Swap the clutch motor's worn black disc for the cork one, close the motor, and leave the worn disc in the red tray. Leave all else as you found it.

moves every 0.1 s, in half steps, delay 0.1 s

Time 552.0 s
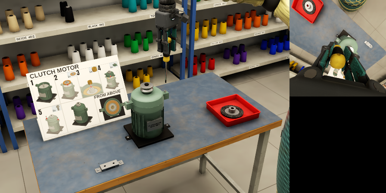C531 R519627547499600501438500421031e631590583

R500534500500478500500
R500520500
hold
R501496498500500500500
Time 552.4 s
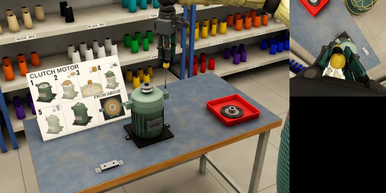C531 R519632547499600501446500416031e632592583

R498498499
R498500499
R500502496
R500504491
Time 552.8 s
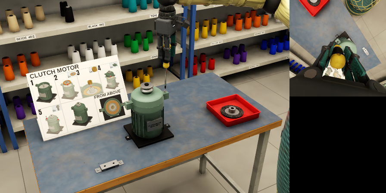C531 R519632547499600500446500416031e631592583

R499504493
R499504497
hold
hold
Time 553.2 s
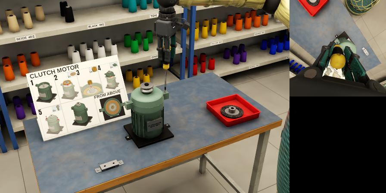C531 R519633546499600500446500416031e631593583

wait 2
R498500499
R500504500
R500506500
R501506498
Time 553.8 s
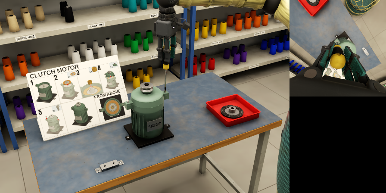C531 R519634546499600500446500416031e631593583

R501504498
hold
R498502499
hold
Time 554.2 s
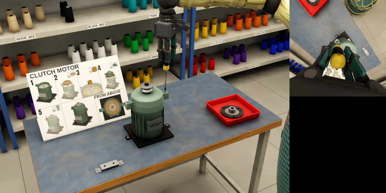C531 R519634546499600501446500416031e631593583

hold
R496504498500542500500
R495504498500586500500
R495502498500602500500e497486497
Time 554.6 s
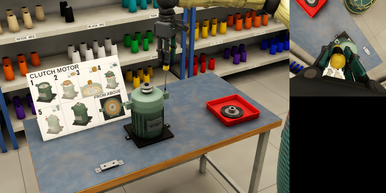C531 R518635546500600501429500429031e631591583

R495502498499602502500
R494502499499602502500
R493504501500602500500
R493504501500602500500e496484494
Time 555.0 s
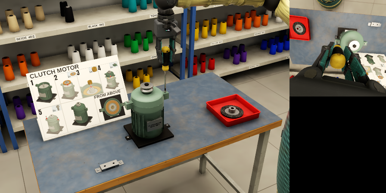C531 R517635546499600500400499498031e630587582

R494504504500602500500
R496504505499604502500
R496504505499606502500e502484496
R496504505500608500500
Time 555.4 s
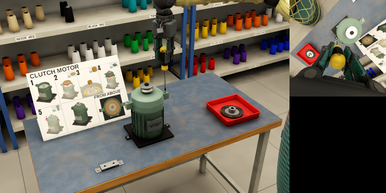C531 R516635547499600500428499569031e630583581

R497504507500608500500
R499504506500580500500
R501502503500536500500
hold
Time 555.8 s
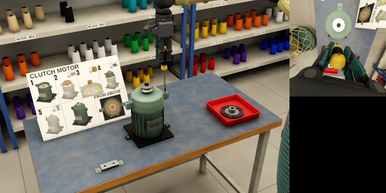C531 R515635548499600500486500599031e631580580

hold
R502504501502544501500e503496499
R505504504502588501500
R504504506500604500500
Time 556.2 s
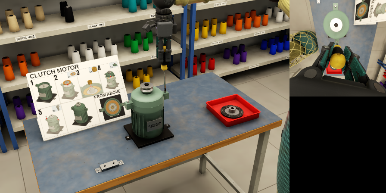C531 R516635548499600500518500598031e632578579

R504504506500606500500
R505504504500606500500e505480494
R505504502500604500500
R505504502500602500500
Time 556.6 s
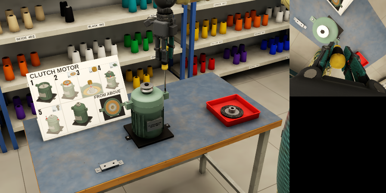C531 R517635549499600500583501556031e633573578

R506504501501602498500
R507504499501602498500e505474489
R507504499501602498500
R505504498500602500500
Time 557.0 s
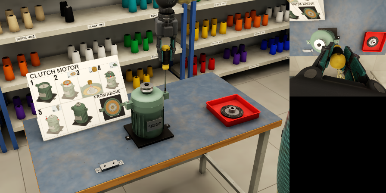C531 R518635549499600500599501483031e635567575

R504504495500602500500e501472487
R502504495500576500500
R501504498500534500500
R500504500500508500500
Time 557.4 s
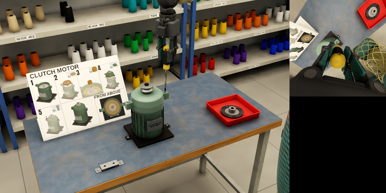C531 R519635549499600500577501436031e635562573

hold
hold
R500496500
R500486500
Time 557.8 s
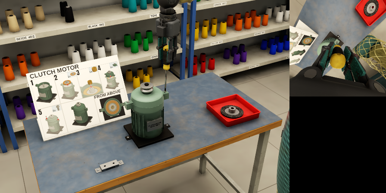C531 R519634549499600500576501435031e636562573

R498482499503472499500
R496488500503428499500
R493496501501400498500
R492500503500394500500e494538517
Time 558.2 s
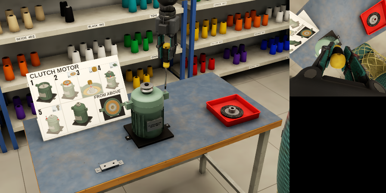C531 R518632549500600501597501474031e635564574

R492500503500394500500
R493500501500394500500
R493498497501394498500
R494500495501394498500e491530511
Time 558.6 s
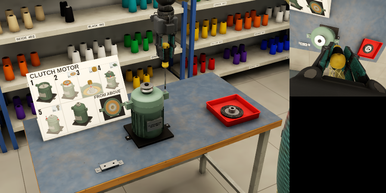C531 R517632549499600501586500551031e633571577

R494498495500394500500e491532511
R495500496500394500500e491530509
R496500494500394500500
R495500491501392498500
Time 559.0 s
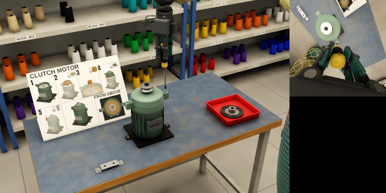C531 R516632549499600500523500597031e632577579

R497498492501392498500
R500500491501394498500
R501500492500394500500e499526508
R503498493500394500500e500528509
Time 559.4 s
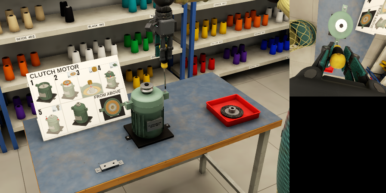C531 R516632547499600501446499584031e630582580

R503500493500394500500e499526508
R503498493501394498500e499520506
R505500494501394498500e498520505
R506498496501394498500e502518505
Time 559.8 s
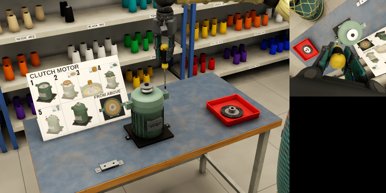C531 R516632546499600501402499520031e630587582

R507500499501394498500
R507500499501396498500
R507500499500398500500e504520506
R506498501500398500500
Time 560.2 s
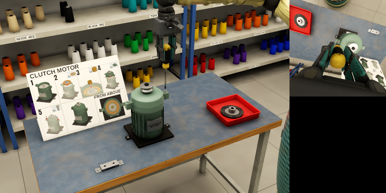C531 R518632546499600501416500445031e631590583

R505500502501412498500
R502506501501450498500
R498508499500484500500e497516503
Re501512503
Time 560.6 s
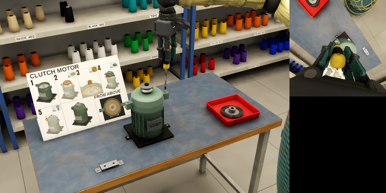C531 R519633546500600501446500416031e631593583

R500502500500500500500
hold
hold
R502500496
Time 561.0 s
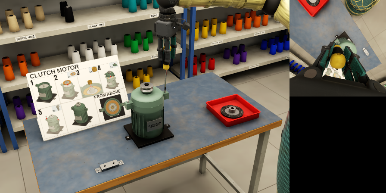C531 R519634546500600501446500416031e631594583

hold
R501506498
R499510497500506500500
R497508497500542500500
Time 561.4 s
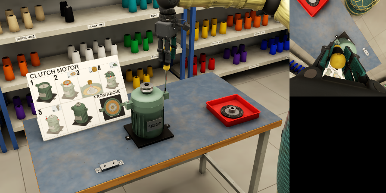C531 R519635546499600501441500419031e631594584

R495504496500580500500
R493504497500598500500e497486497
R492504499500602500500e495486496
R493504501499604502500e497488497
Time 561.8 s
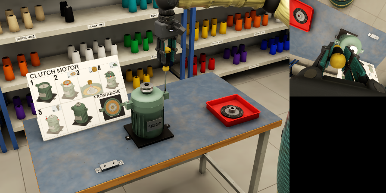C531 R517635545499600501405500469031e630591583

R492504503499606502500
R492504503500608500500
R491504505500608500500
R493504506500608500500e498484495
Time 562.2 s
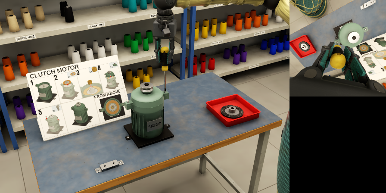C531 R516635546499600501411499546031e630586581

R495504506500608500500
R497504507500608500500
R499504508500608500500
R500504509502608501500e506484496
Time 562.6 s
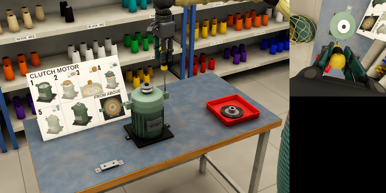C531 R515635547500600500472500596031e630582580

R501504507502608501500
R503504508500606500500
R504504506502606501500
R506504505502608501500e509480495
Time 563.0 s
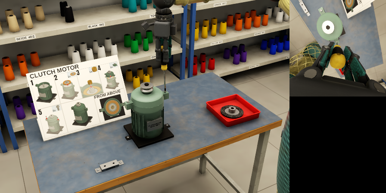C531 R516635549499600500558501582031e632577579

R507504503502606501500
R507504503500604500500
R506504501501604498500
R505504498501604498500e504476491
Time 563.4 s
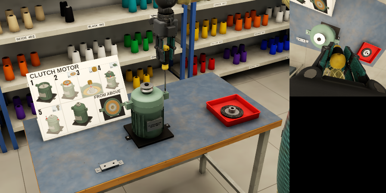C531 R517635550499600500596501526031e634572577

R506504496500602500500
R506504496500602500500
R507504494500602500500
R505504494500586500500
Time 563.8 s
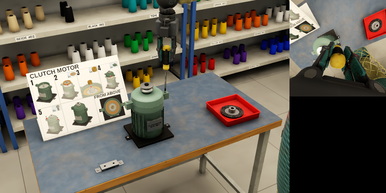C531 R519635549499600500588501452031e635566575

R502504496500548500500
Re497502501
hold
hold
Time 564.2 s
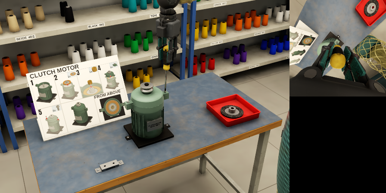C531 R519635549499600500576501435031e635564574

R500492500
R500484500501492498500
R497484501501456498500
R495492502500418500500
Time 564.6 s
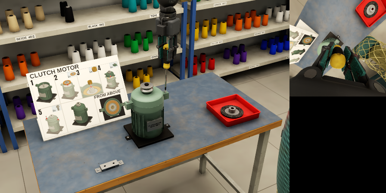C531 R519633549500600501588501453031e635564574

R494498504500402500500e496532514
R494500504500400500500
R493500501501398498500
R492498499500394500500e491530511
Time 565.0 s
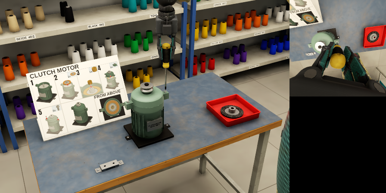C531 R518633550499600500598500517031e634570577

R490500498500394500500e491532511
R492500499500394500500e490528508
R494498495503394499500e490528508
R495498491502394501500e490524507
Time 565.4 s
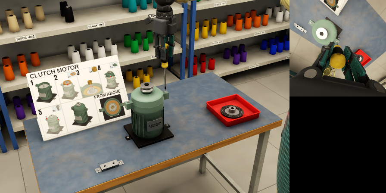C531 R516632549499600501548500588031e632577579

R495500491500392500500e493520506
R497500492501392498500e491520505
R497500492501394498500
R500500491501394498500
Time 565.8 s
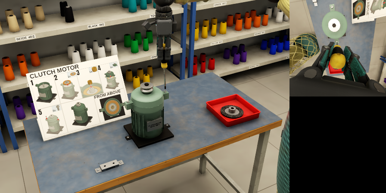C531 R515633548499600501479499598031e630581580

R502498490500394500500e497524507
R504498491500394500500e497526507
R503500493501394498500e499522506
R505500494501394498500e498520505
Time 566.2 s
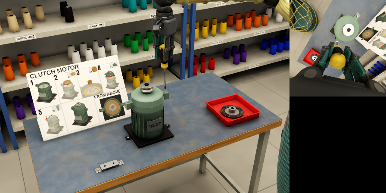C531 R516633546499600501415499553031e630586581

R505498494501394498500e498522505
R507500494501394498500
R508500497500394500500
R507498499498396499500
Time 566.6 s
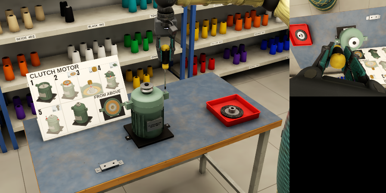C531 R517632545499600501403499477031e630590582

R509498500501398498500
R506500501501400498500e502520505
R505502502500418500500
R503508503500458500500
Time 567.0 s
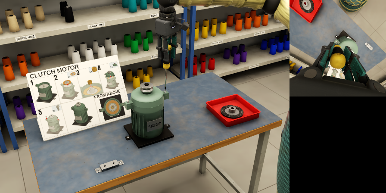C531 R519633546499600500441500419031e631594584

R500508500500488500500
hold
hold
hold
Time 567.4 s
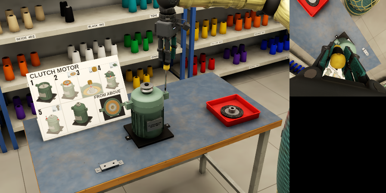C531 R519634546499600500446500416031e631595584

hold
R500500500
R500500500
R500506500
R500510500500506500500
R496508498500542500500
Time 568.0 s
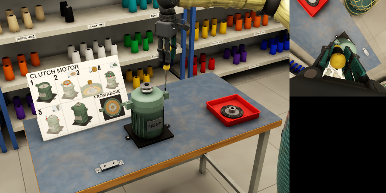C531 R519635546499600500445500416031e631595584

R495502496500580500500e495494498
R493504497500598500500
R492504499500602500500
R491504500500604500500
